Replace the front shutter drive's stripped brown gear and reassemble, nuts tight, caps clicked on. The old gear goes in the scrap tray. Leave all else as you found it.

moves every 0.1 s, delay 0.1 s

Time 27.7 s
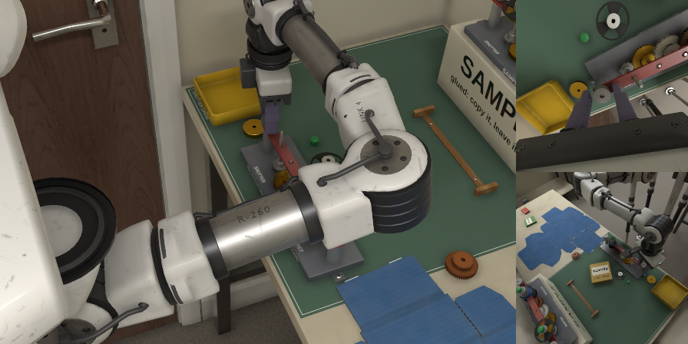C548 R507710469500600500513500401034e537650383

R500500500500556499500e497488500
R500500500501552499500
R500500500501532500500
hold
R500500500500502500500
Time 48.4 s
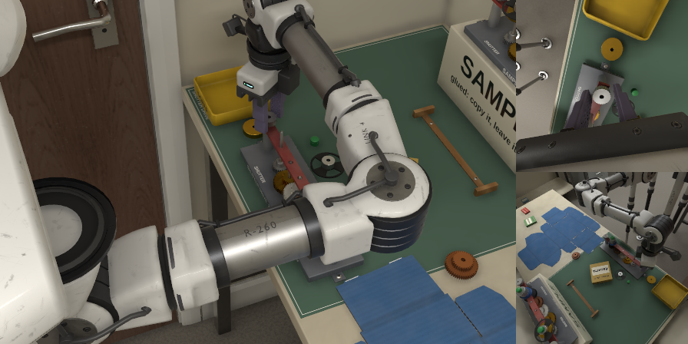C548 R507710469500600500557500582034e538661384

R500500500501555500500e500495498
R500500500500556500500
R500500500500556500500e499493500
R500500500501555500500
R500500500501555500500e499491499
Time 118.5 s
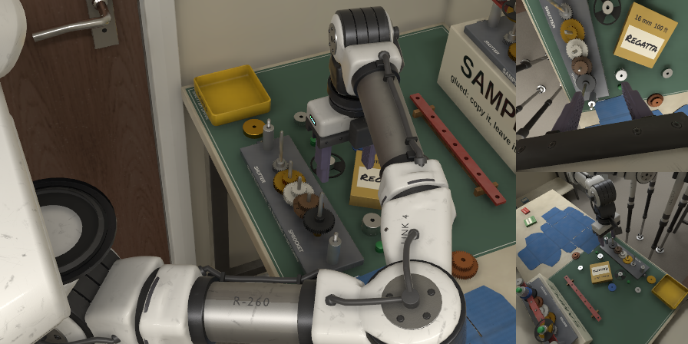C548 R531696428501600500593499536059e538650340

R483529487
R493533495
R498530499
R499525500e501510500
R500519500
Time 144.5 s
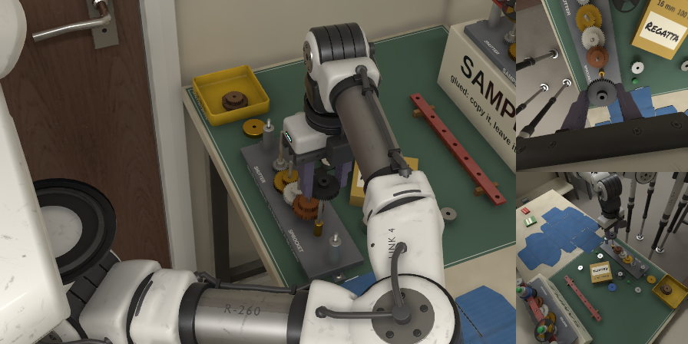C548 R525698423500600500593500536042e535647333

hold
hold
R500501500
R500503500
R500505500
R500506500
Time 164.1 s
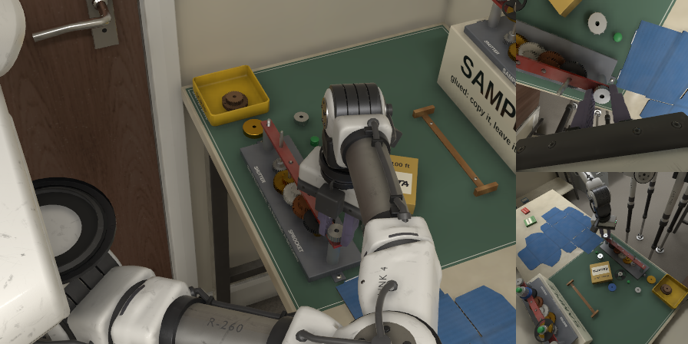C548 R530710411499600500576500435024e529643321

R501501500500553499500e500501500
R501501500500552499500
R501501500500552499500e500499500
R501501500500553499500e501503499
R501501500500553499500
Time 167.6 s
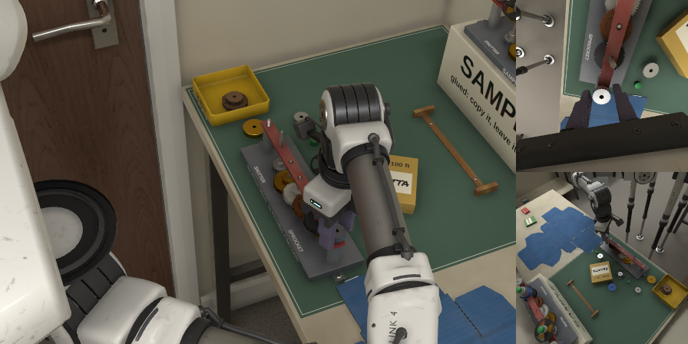C548 R530710411500600500559500581034e533664322

R501499500500444501500e499492498
R500501500499445501500e499488498
R500501499499445500500
R500499500500444500500e500505499
R500500500500444501500
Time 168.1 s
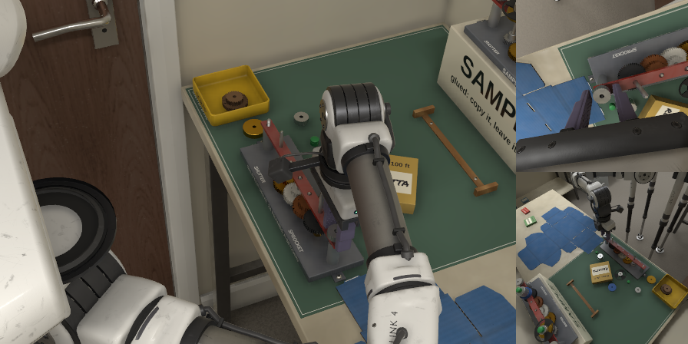C548 R530710411500600500460500592034e533664322

R500500500500445501500e501509502
R500500500500445500500
R499500500500448500500
R500501500499467500500
hold
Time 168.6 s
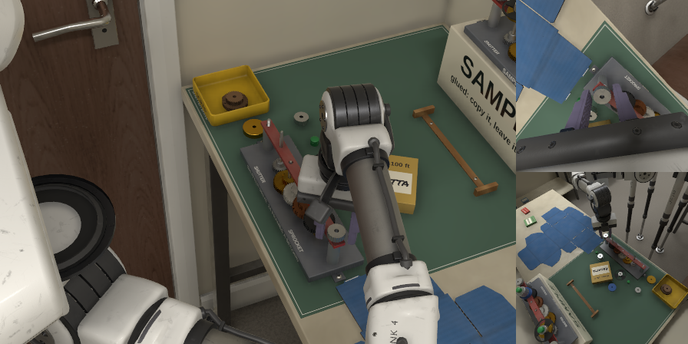C548 R530710411500600500403500524034e534669322

R500500500500498500500
R500499500500500500481
hold
hold
hold
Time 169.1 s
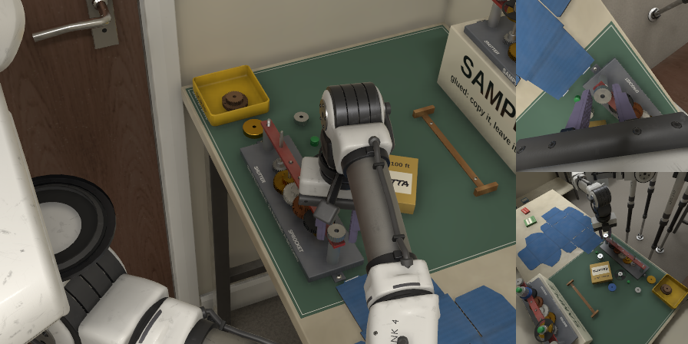C548 R530710411500600500401500513033e534669323

hold
hold
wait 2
R500500500501523500500e497478496
R500500500501547499500
R501500500500555499500e498482497
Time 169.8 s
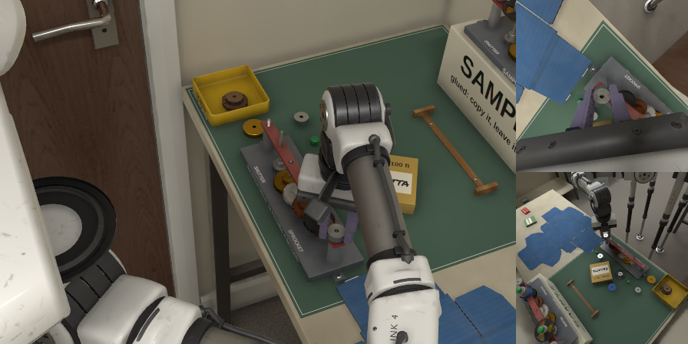C548 R530710411500600500407500536024e533665322

R501500500500556500500
R500500500500556499500e499488499
R500500500500556499500
R500500500500556499500e499490499
R500500500500555499500e498487498
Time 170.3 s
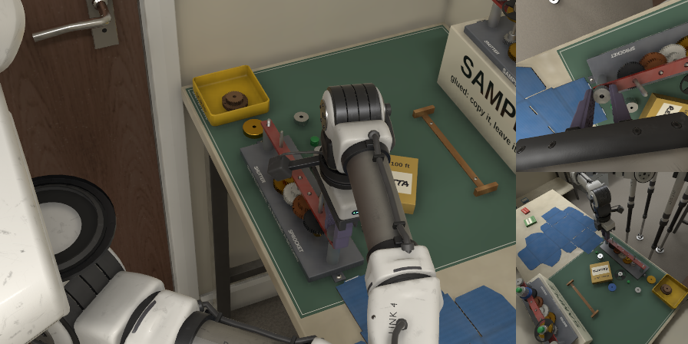C548 R530710411500600500485500599024e533659321

R500500500500555499500
R500500500500556500500e498488500
R500500500501556500500
R500500500501556499500e497487500
R500500501500555499500e500495501
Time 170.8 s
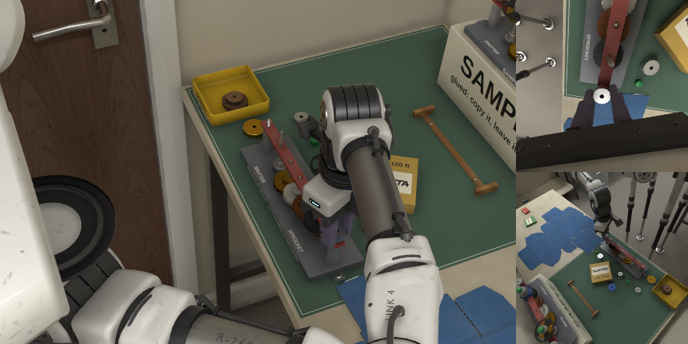C548 R530710411500600500578500563024e532652321

R500500501500555499500
R500500501501556499500e498492499
R501500501501556499500
R501500500501556499500e496486500
R501500500501556499500
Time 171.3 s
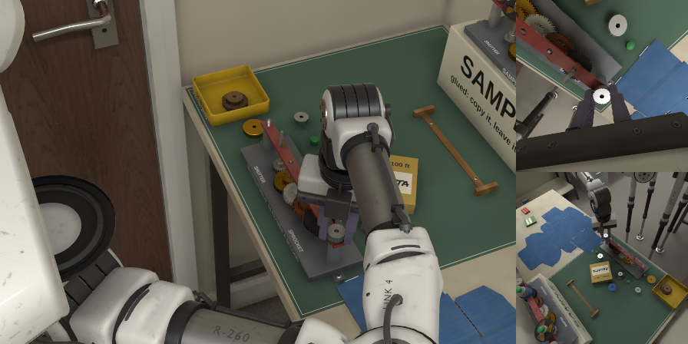C548 R530710411500600499593500464024e531648321

R501500500501555499500e495483500
R501500500500555499500
R501500500500556499500
R501500500500556499500
R501500500500556499500e498493501
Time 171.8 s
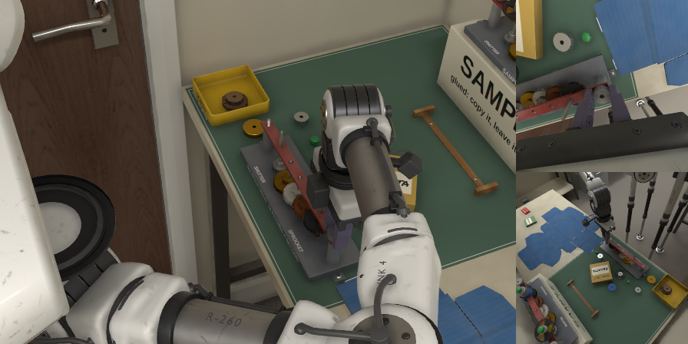C548 R530710411499600500516500401024e529640321

R501500500500556499500e502505500
R501500500500556499500
R501500500500555499500
R501500500500555499500e495484504
R501500500500552499510
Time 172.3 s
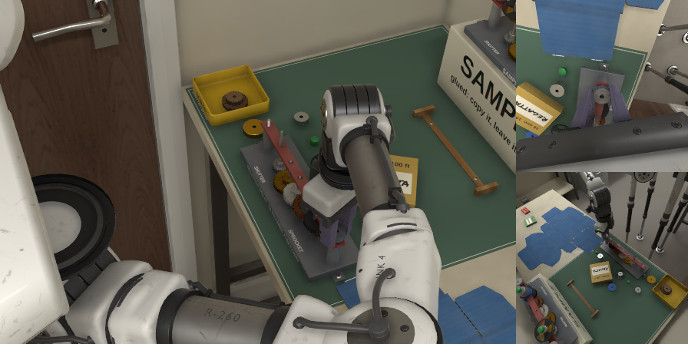C548 R530710411499600500423500437024e528639322

R501500500500533499500
R501500500500512499500
hold
R500500500500496499500
R500500500500476500500e501504498
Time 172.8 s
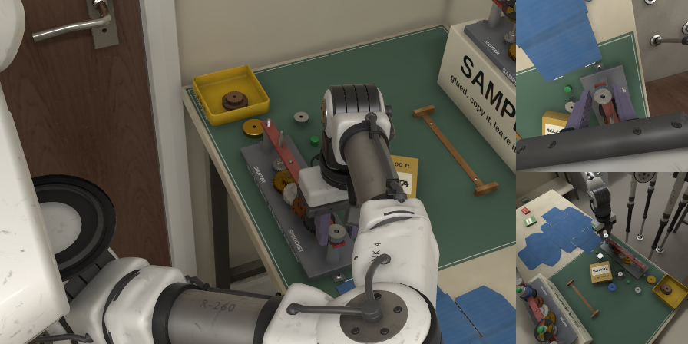C548 R530710411500600500404500471034e527634322

R500500500500456501500
R500500500500446500500
R500500500499444500500e506518498
R500500500499445500500
R499500500499445501500e504514499
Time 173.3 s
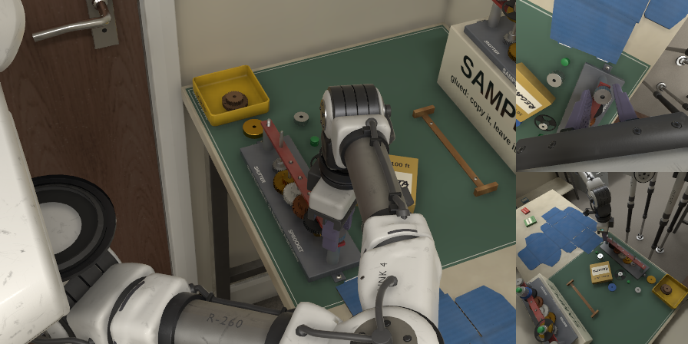C548 R530710411500600500459500409034e529641321

R500500500499444501500
R500500500500444500500e503513499
R500500500500445500500
R500500500499445501500
R500500500499444501500e503512501
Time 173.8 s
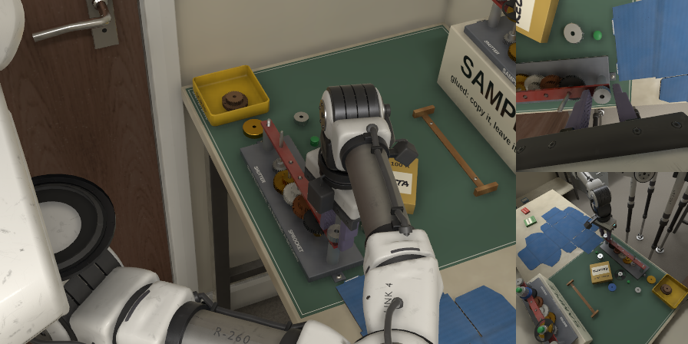C548 R530710411500600500558500419034e531649320

R500500500500444500500
R500500500500444500500e502512501
R500500500499445500500
R500500500499445500500e502510501
R500500500500444501500
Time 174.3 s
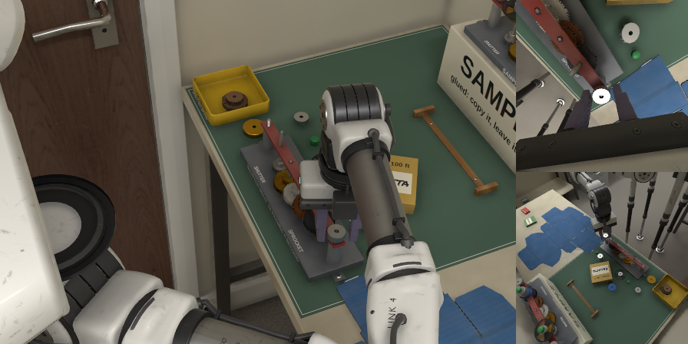C548 R530710411500600500600500510034e532656321

R500500500499444501500e502510501
R500501500499445500500e501506500
R500500500500445500500
R500500500500444500500e501510501
R500500500500444500500
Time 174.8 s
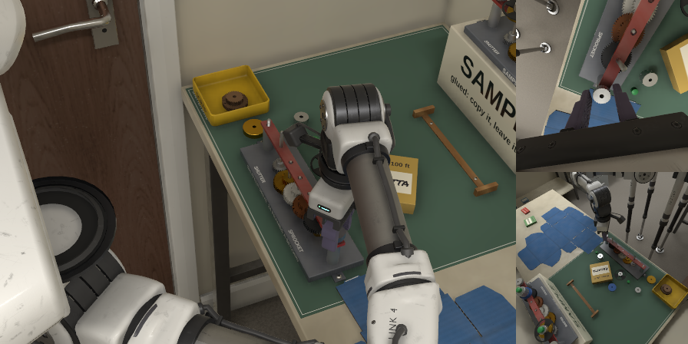C548 R530710411500600500541500591034e533661321

R500500500499444500500e501506501
R500500500499445501500
R500500500499445501500e501506500
R500500500500444500500e499492499
R500500500500444500500e498487498
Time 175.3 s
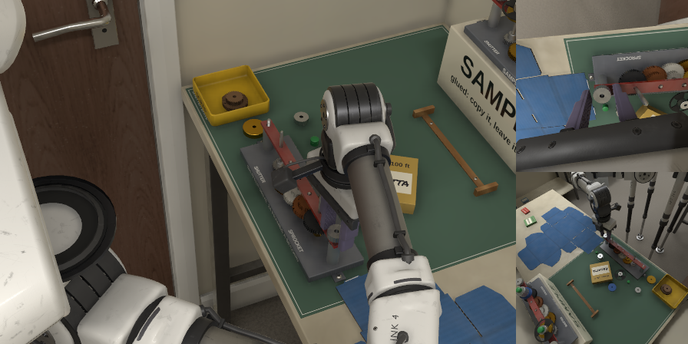C548 R530710411500600500451500587034e534666322

R500500500499445500500
R500500500500449501500e501507501
R500500500500467501500
R499501500500488500500
R500501500
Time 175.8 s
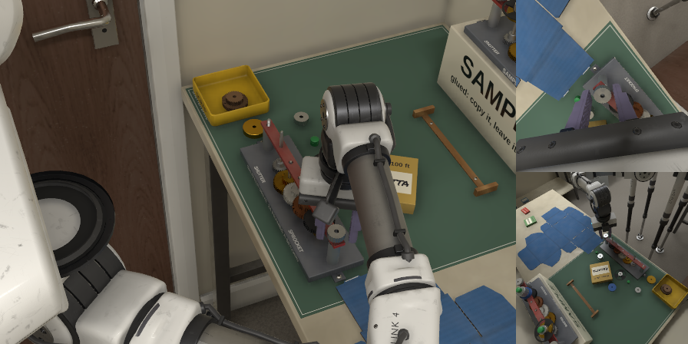C548 R530710411500600500401500513034e533664322

R501499500500500500481
hold
hold
hold
hold
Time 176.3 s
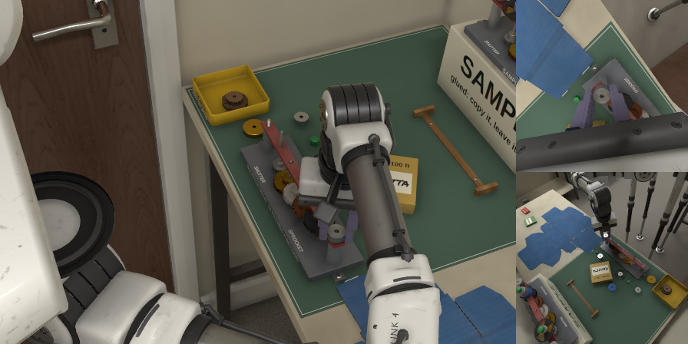C548 R530710411500600500401500513024e533664322

hold
R500500500500524499500
R500500500500547499500e500494500
R500500500501555499500e499492499
R501500500501555499500e498489498
R500500500500556499500
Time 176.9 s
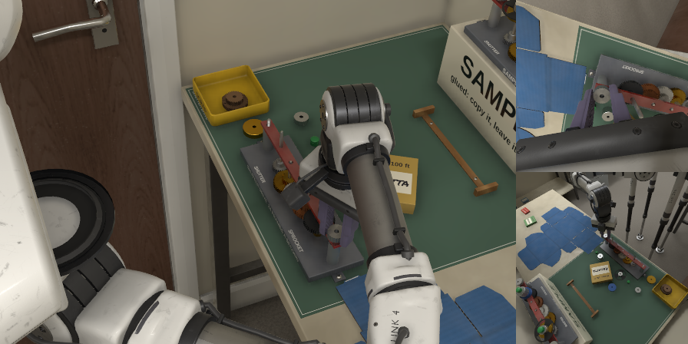C548 R530710411500600500429500571024e533663321

R500500500500556499500
R500500500500555499500e499489499
R500500500500555500500
R500500500500556500500e499489500
R500500500500556499500
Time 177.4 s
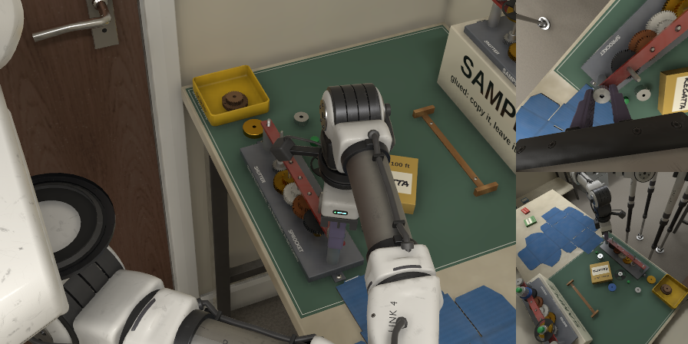C548 R530710411500600500515500599024e533658321

R500500500501556499500e498489500
R500500500501556499500
R500500500501555500500e498490501
R500500500501555500500
R500500500501556499500e497487500
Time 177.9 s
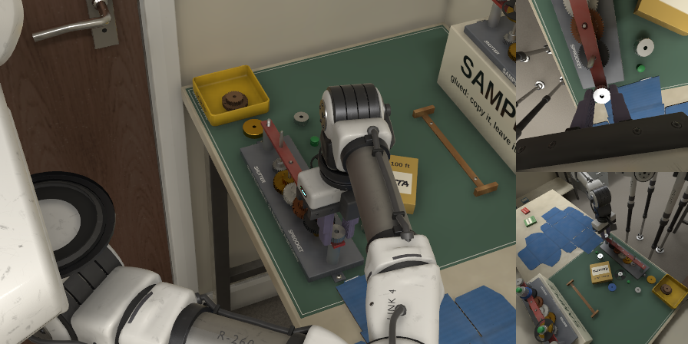C548 R530710411500600500597500526024e532652321

R501500500500556499500
R501500500500556499500e497485501
R501500500500556499500
R501500500501555499500e496485501
R501500500501555499500
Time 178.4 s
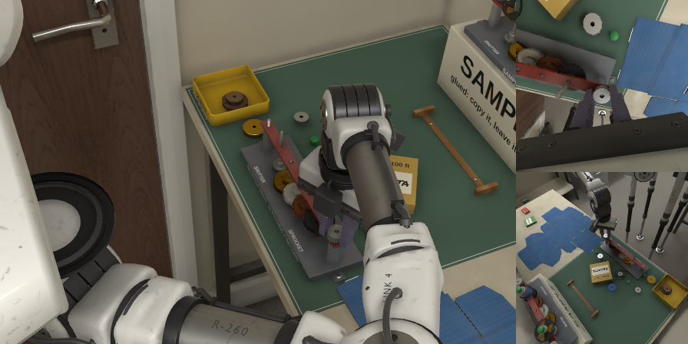C548 R530710411500600500571500429024e530646321

R501500500500556499500e496483502
R501500500500556499500
R501500500500556499500e498493500
R501500500500556499500e500500499
R501500500500555499500
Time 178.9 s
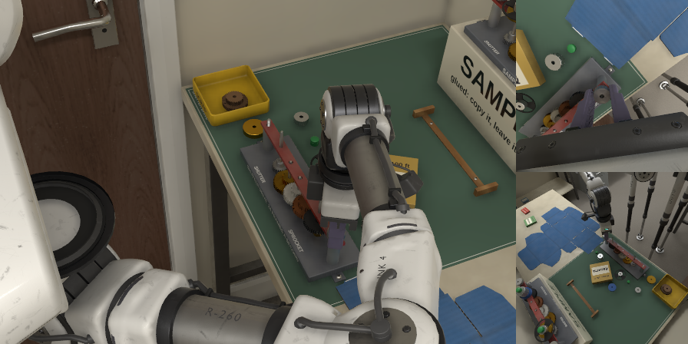C548 R530710411500600500474500403024e529639321

R501500500500555499500
R501500500500556499500
R501500500501552499510e499499499
R501500500501533499500
hold
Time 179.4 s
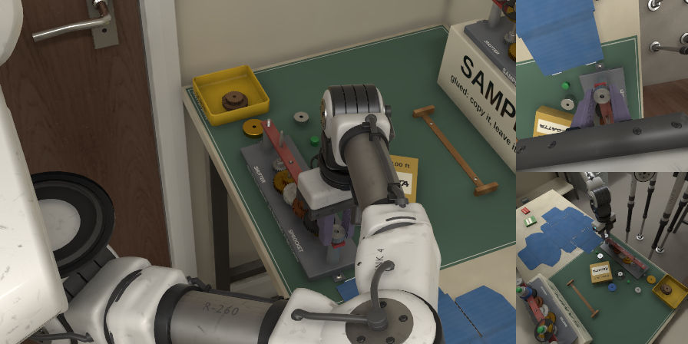C548 R530710411500600500408500462024e528636322

hold
hold
hold
R499499500500496500500
R499499500500477500500
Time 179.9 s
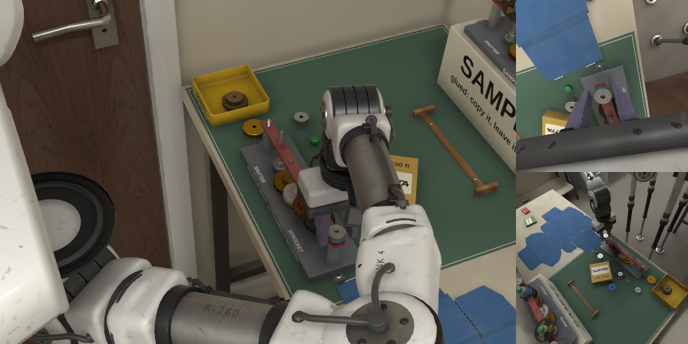C548 R530710411500600500404500471034e528637322

R500500500499456500500
R500501500499446500500
R500501500499445501500
R500500500499445501500e504514500
R500500500500444501500
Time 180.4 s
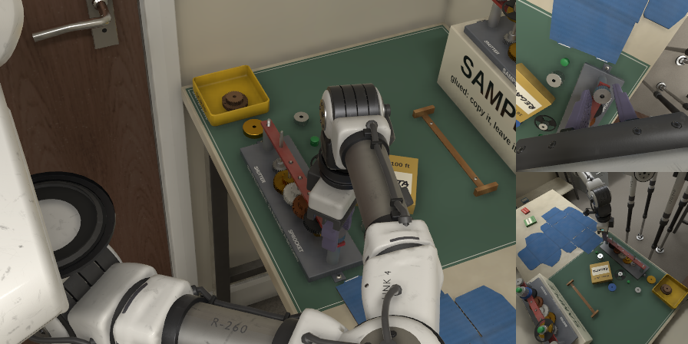C548 R530710411500600500459500409034e530644321

R500500500500444500500e502512499
R500500500500444500500
R500500500499445500500e503512502
R500500500499445501500
R500500500499444501500e502508501
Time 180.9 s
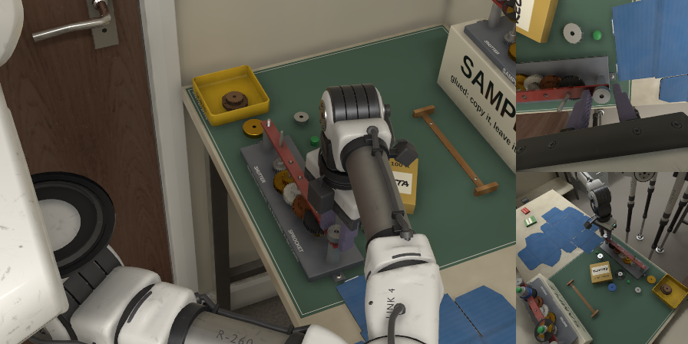C548 R530710411500600500558500419034e531651320

R500500501500444500500
R500500500500444500500
R500500500499445500500e502510501
R500500500499445500500
R500500500499444500500e501507500
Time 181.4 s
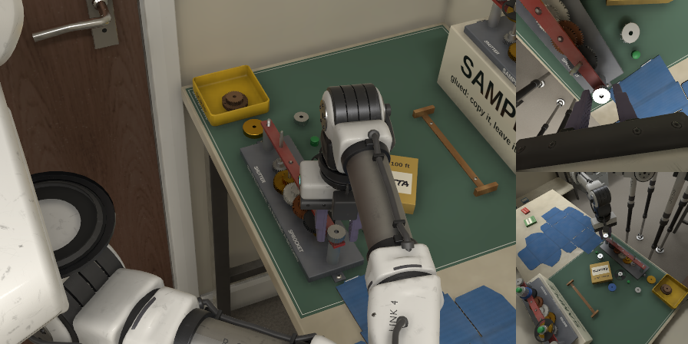C548 R530710411500600500600500510034e533657321

R500500500500444501500
R500500500499445501500e501507500
R500500500499445500500
R500500500500444500500e501508502
R500500500500444501500
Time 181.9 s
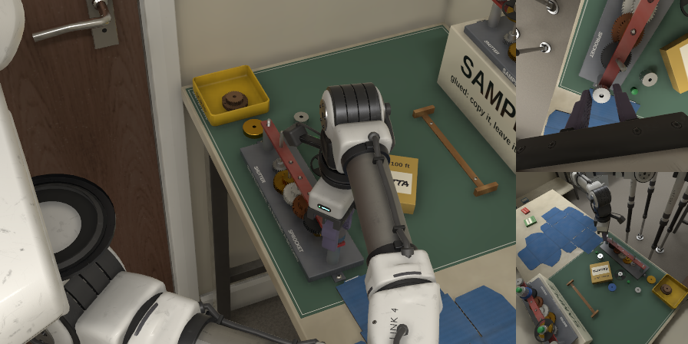C548 R530710411500600500551500586034e533662321

R500501500500445500500
R500501500499445500500e501507501
R500500500499444500500e500499501
R500499500500444500500e498486497
R500499500500444501500e499490499
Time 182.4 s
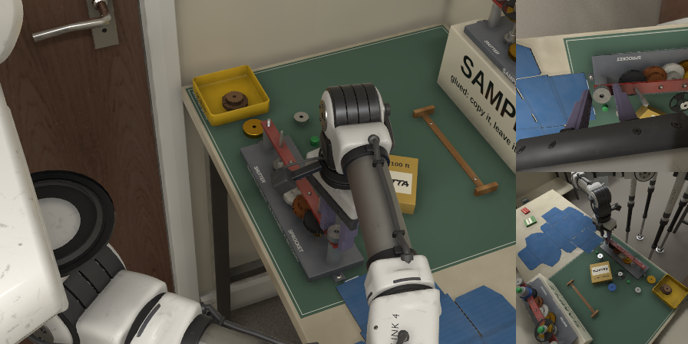C548 R530710411500600500442500581034e534665322

R500499500499445501500
R500501500500449500500e500506500
R500502500500468500500
R500499500500488500500
hold
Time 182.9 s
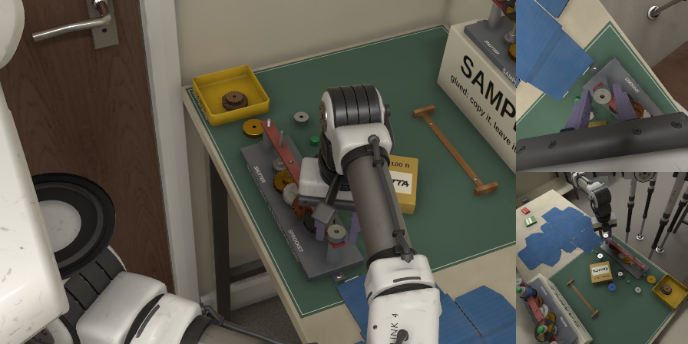C548 R530710411500600500401500516034e533664321

R500500500500500500481
hold
hold
hold
hold
hold
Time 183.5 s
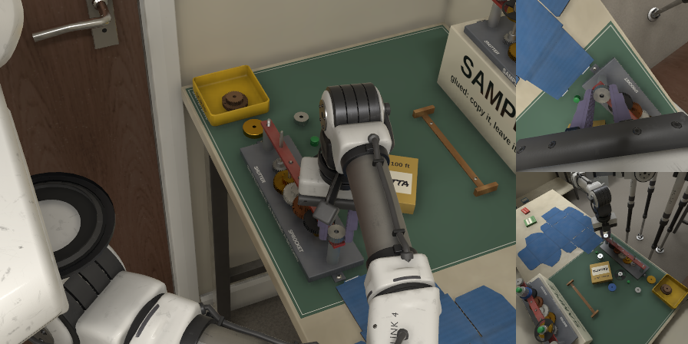C548 R530710411500600500401500513024e533664322

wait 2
R500500500500524500500
R500500500500547500500e499492498
R500500500500555499500
R500500500500555499500
R500500500501555499500e499492499
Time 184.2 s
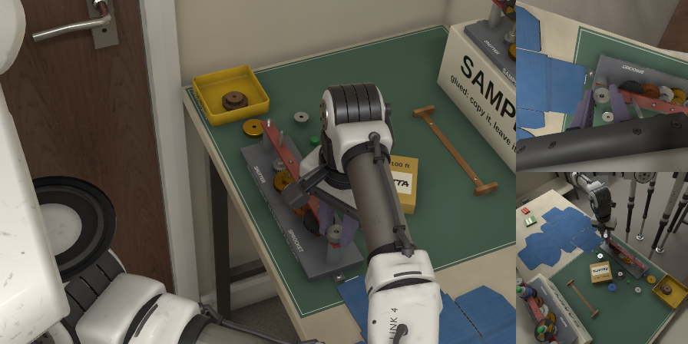C548 R530710411500600500430500571024e533662321

R500500500501555499500
R500500500500556499500e499488499
R500500500500556500500
R500500500500556500500e499490501
R500500500500555499500
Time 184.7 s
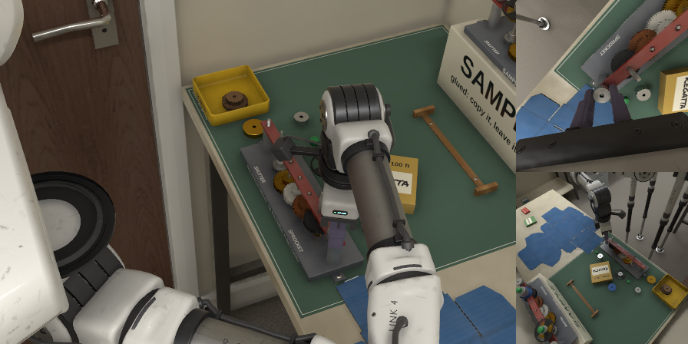C548 R530710411500600500526500597024e533657321

R500500500501555499500e498489501
R500500500501556499500e497486499
R500500501501556500500
R500500501501556500500e498490500
R500500501501556499500
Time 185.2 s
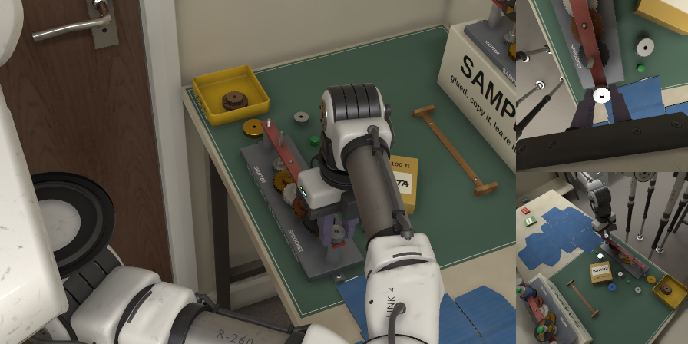C548 R530710411500600500597500526024e532651321

R501500501501555499500e497486500
R501500500501555499500
R501500500501556499500e496485501
R501500500500556499500
R501500500500556499500e496484503
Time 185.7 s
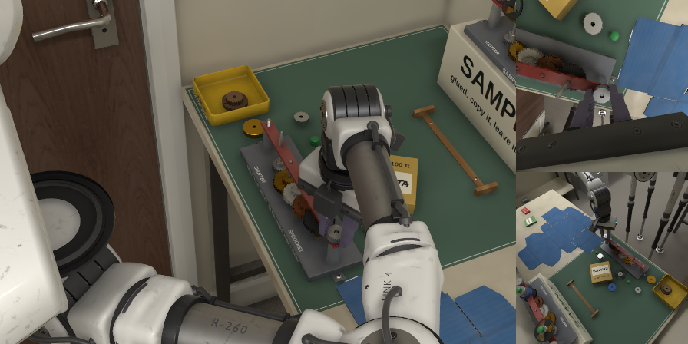C548 R530710411500600500578500437024e530644321

R501500500500556499500
R501500500500556499500
R501500500500555499500e500499501
R501500500500555499500
R501500500500556499500
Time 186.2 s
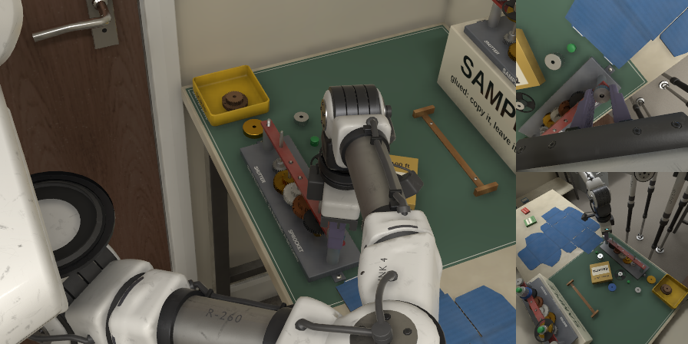C548 R530710411499600500475500403024e529639321

R501499500500556499500e501503501
R501499500500556499500
R501499500500552499510
R501499500500532499500
R501499500500512499500
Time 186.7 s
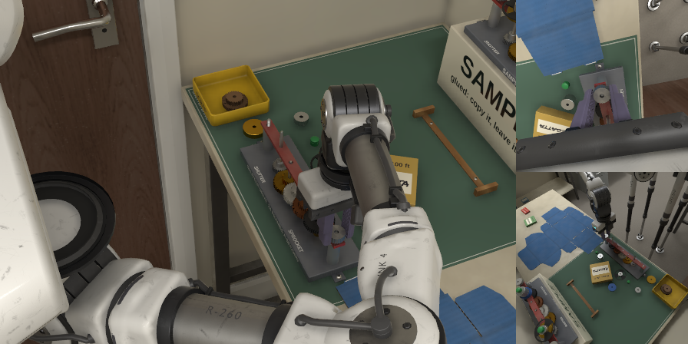C548 R530710411500600500405500467024e529638322

hold
hold
hold
R500501500500495500500
R500501500500476500500e501505499
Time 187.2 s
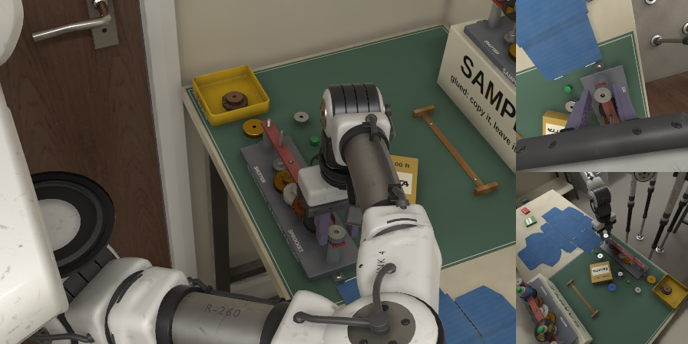C548 R530710411500600500404500471034e528637322

R499500500500456501500
R499500500499447501500
R500500500500445500500e504515499
R500500500500444500500
R500500499499444500500e503512499
